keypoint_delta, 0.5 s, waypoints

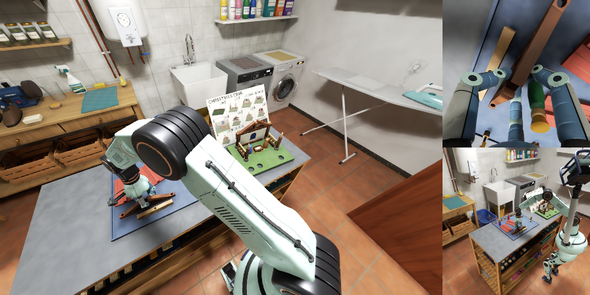R -327 630 272, 4 99 -13, -45 14 88, 15, tips 0 -16 146, 14 8 146, -13 7 146. Base. Camera 684, 0 73 69, 100 0 0

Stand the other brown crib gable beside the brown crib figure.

R500470501494502511507498485t500512494i483491490m516492491 B500500500
